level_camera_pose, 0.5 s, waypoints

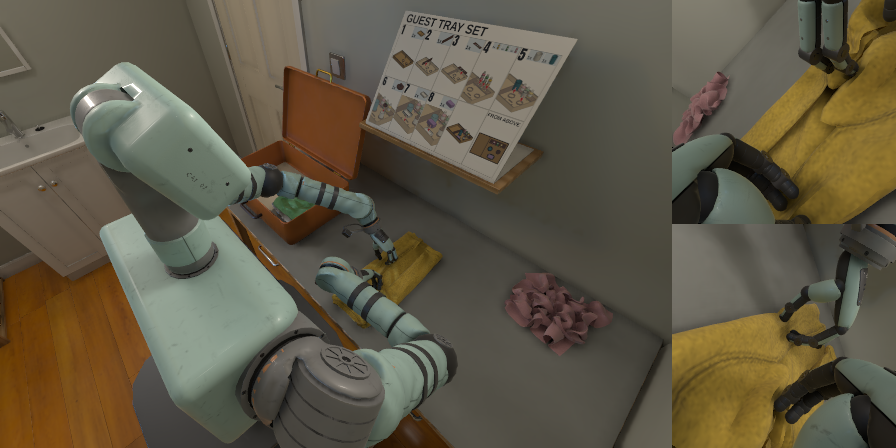R 47 799 482, 27 94 -21, 60 0 80, 45, tips 13 11 105, 18 68 105, 3 68 105. L 99 821 621, 0 100 0, -78 0 63, 15, tips 13 -28 103, 18 -56 104, 4 -56 105. Base. Camera 836, -5 72 69, 100 7 0
R512700370527594479560500580045t500500500i500500500m500500500 L525705405500600500422500563015t500500500i500500500m500500500 B500500500

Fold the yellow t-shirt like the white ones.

R512700371527594479560500580045i500499500 L525706405500600500422500562013i500501500m500503500
